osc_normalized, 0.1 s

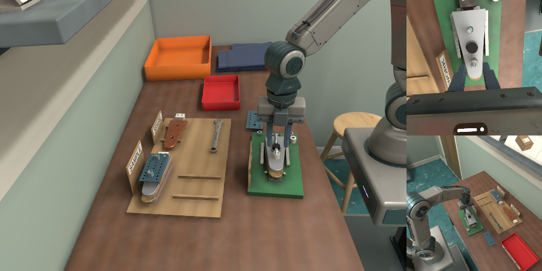R 423 124 100, 0 0 -100, -100 9 0, 31. Base. Camera 525 822 617, 11 -81 -58, -99 -8 -7

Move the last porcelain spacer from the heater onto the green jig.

[0.003, 0.004, 0.000, 0.000, 0.000, 0.000, 0.44, 0.000, 0.000, 0.000]
